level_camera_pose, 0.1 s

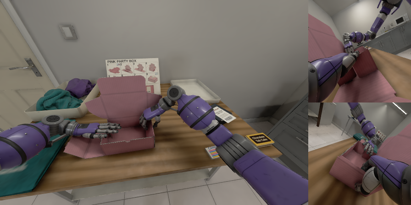R -22 418 359, -11 99 -1, -98 -11 -17, 20, tips 15 31 122, 21 65 125, 4 66 124, -12 75 122. L -244 451 295, 51 86 -7, -85 48 -22, 27, tips 50 -105 74, 26 -142 99, 5 -153 102, -18 -144 98. Base. Camera 463, 0 58 81, 100 0 0
R495605340489599499402489483020t500500500i500500500m500500500r500500500 L439613324551586493415548478027t500500500i500500500m500500500r500500500 B500500500

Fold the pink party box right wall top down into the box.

R495607340489599499402489483002t502515496i499487496m500496499r500497499 L439616323548587490414545477028t498501503i500499498r500505506
